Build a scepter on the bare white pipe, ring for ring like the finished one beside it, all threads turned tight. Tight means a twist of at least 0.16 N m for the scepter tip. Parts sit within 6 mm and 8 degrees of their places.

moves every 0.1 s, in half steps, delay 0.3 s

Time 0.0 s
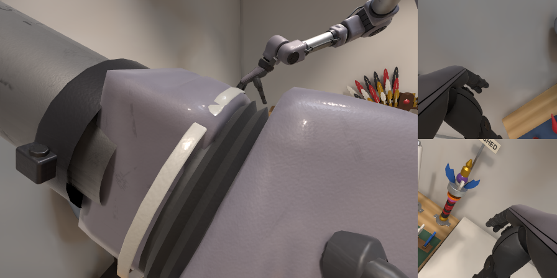C517 R538534477500600500406500533096t515488623i526605624m505606625r484606622l460602603e642468467 L429534281500600500594500467096t515512623i526395624m505394625r484394622l460398603e526515262

hold
R500504500e500506500 L500504500
R500518500e500518500 L500518500e500518500
R500536500e502542498 L500536500e500534500
R500550500e505586486 L502550500e502546500
R498554500e506604477 L500552500e502546502
R498554498e503588484 L500552500e502546502
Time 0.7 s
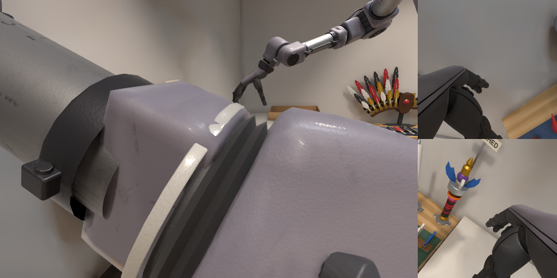C517 R539538477500600500406500533096t515488623i526605624m505606625r484606622l460602603e643472466 L429538281500600500594500467096t515512623i526395624m505394625r484394622l460398603e526518262

R500546500e500554496 L500546500e500546500
R500542502e500542502 L500544500e500544500
R500538500e499514512 L500538500e498542498
R500522498e492466525 L500522500e496532498
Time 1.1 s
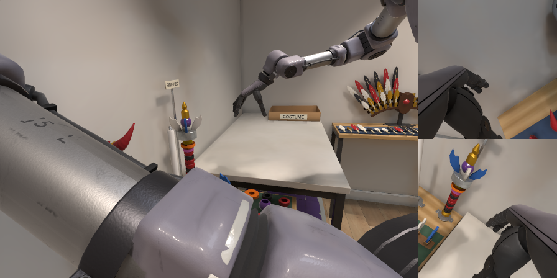C517 R538548477500600500406500533096t515488623i526605624m505606625r484606622l460602603e643490463 L429548281500600500594500467096t515512623i526395624m505394625r484394622l460398603e527528262

hold
hold
hold
hold
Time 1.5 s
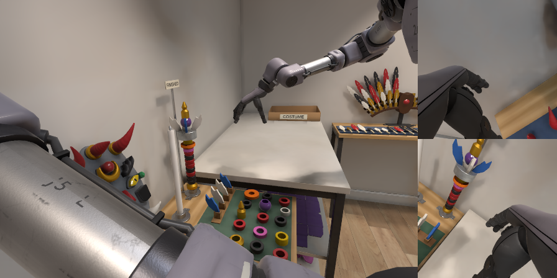C517 R538553477500600500406500533096t515488623i526605624m505606625r484606622l460602603e642487467 L429553281500600500594500467096t515512623i526395624m505394625r484394622l460398603e526534262

hold
R500500502
R498492504500502498500e498504500
R494480506500506498500
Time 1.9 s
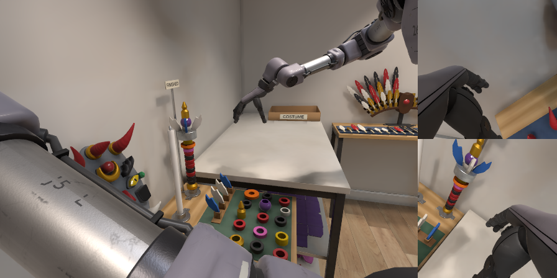C517 R538553477500600500406500533096t515488623i526605624m505606625r484606622l460602603e642487467 L429553281500600500594500467096t515512623i526395624m505394625r484394622l460398603e526534262

R491468507498512496500e492518499
R489456507498514494500
R488444501495514492500
R490434499495514488500
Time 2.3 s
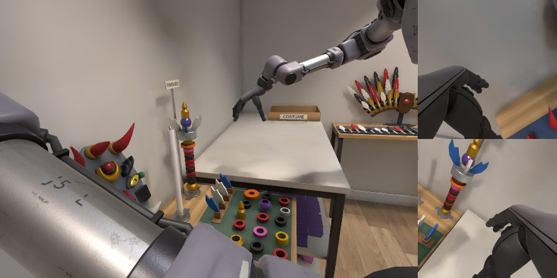C517 R537550478502600500407502537096t515488623i526605624m505606625r484606622l460602603e641488467 L429553281500600500594500467096t515512623i526395624m505394625r484394622l460398603e526534262

R495426492493512487500
R498424480491508487500
R504416478491504485500
R508418471491500485500
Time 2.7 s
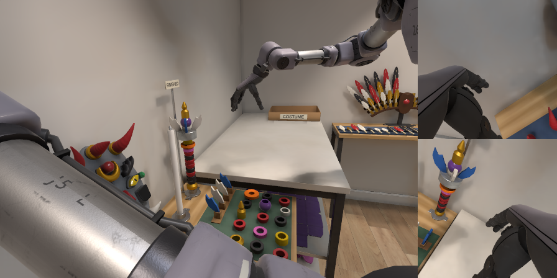C517 R536539478507600496411508545096t515488623i526605624m505606625r484606622l460602603e638493466 L429554281500600500594500467096t515512623i526395624m505394625r484394622l460398603e526534262

R512422471495496484500
R516430475497494484500
R516440477497492486500
R515454483497494490500
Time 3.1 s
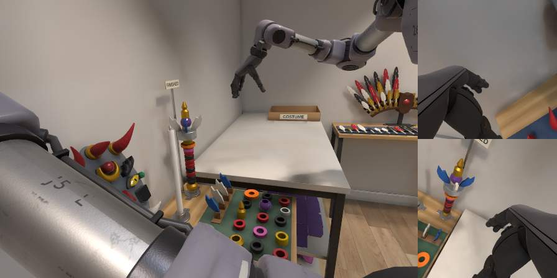C517 R537522472517598490414520547096t515488623i526605624m505606625r484606622l460602603e630496468 L429553281500600500594500467096t515512623i526395624m505394625r484394622l460398603e526534262

R511470489500496494500
R508486493500498496500
R502496498
hold
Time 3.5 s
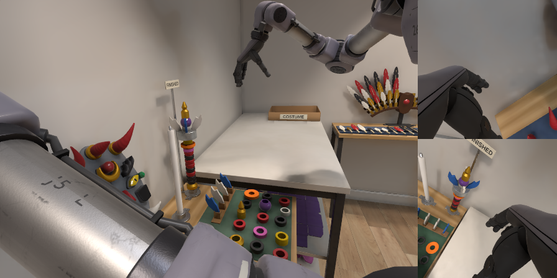C517 R540511468525596489414527542096t515488623i526605624m505606625r484606622l460602603e622498468 L429553281500600500594500467096t515512623i526395624m505394625r484394622l460398603e526534262

hold
hold
B499504500
B498514500
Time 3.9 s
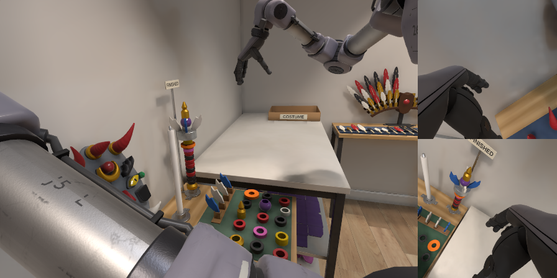C517 R541510468526596489414528542096t515488623i526605624m505606625r484606622l460602603e620499468 L429553281500600500594500467096t515512623i526395624m505394625r484394622l460398603e526534262

B495529500
R500502494 B493543500
B491554500
B490560500
B489561500
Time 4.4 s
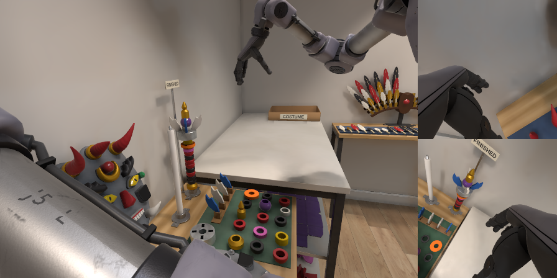C517 R539510461526596489414528542096t515488623i526605624m505606625r484606622l460602603e618498458 L428554274500600500594500467096t515512623i526395624m505394625r484394622l460398603e525534252

B490557500
B491549500
B494538500
B496522500
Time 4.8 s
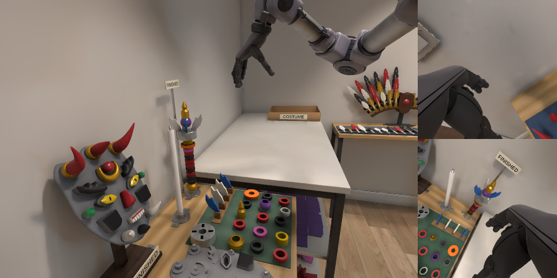C517 R535510436526596489414528542096t515488623i526605624m505606625r484606622l460602603e614498434 L424553249500600500594500467096t515512623i526395624m505394625r484394622l460398603e520534227

hold
hold
hold
hold
